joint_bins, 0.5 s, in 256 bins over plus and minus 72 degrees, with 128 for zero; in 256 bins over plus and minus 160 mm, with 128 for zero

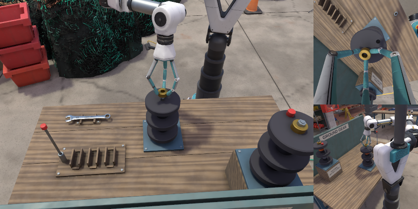R joints 93 52 -87 124 81 -87 -58, 562 -175 300, 23 4 -97, -62 77 -12, 33, tips 0 -25 199, 18 11 199, -20 12 199. Torso joints 391. Base. Camera 1242 7 971, -65 -20 -73, -28 96 -1

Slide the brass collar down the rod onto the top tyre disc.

124 128 126 128 123 131 128 27 128 128 128 128 128 128 128 128 128 128 128 128 128
